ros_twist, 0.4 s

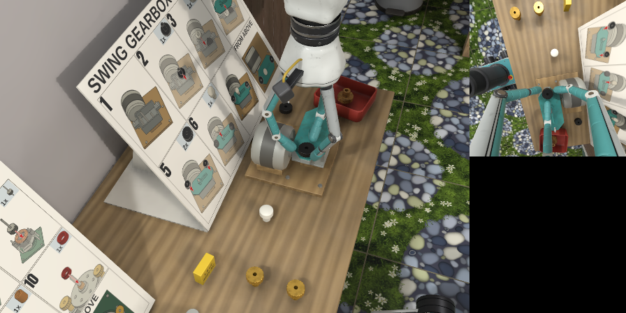R 422 -88 94, 0 0 -100, 67 -74 0, 30, tips 0 -22 200, 19 11 200, -19 11 199. Camera 371 425 648, 21 -63 -75, -97 -24 -6

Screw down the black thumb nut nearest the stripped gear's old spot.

twist: {linear: {x: 0.000, y: 0.000, z: 0.000}, angular: {x: 0.01, y: 0.00, z: 2.04}}
gripper: {position: 0.030}
thumb: {thumb_x: 0.000, thumb_y: 0.000, thumb_z: 0.000}
index: {index_x: 0.000, index_y: 0.000, index_z: 0.000}
middle: {middle_x: 0.000, middle_y: 0.000, middle_z: 0.000}
